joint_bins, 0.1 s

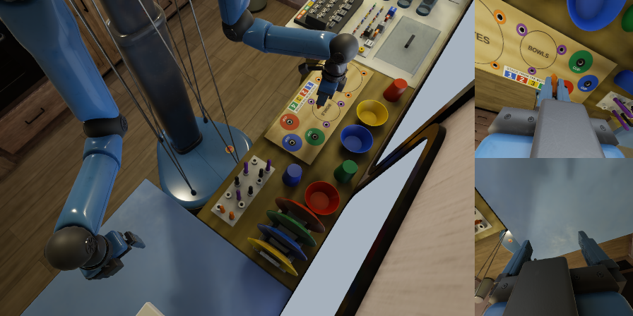R joints 34 7 107 0 -113 -34, 399 -432 943, 0 0 -100, 0 -100 0, 94. L joints 20 -2 107 1 -105 6, 398 329 888, 0 -1 -100, 44 -90 1, 12. Torso joints 766. Base. Camera 644 -232 1671, -32 24 -91, 66 75 -3

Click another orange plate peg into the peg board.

128 128 128 128 128 128 255 141 133 121 128 130 115 0 128 128 128 128
